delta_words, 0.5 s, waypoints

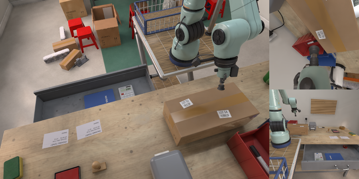R 289 498 351, 9 92 -39, 13 38 92, 40. Camera 926, -6 81 59, 100 7 0

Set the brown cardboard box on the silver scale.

done
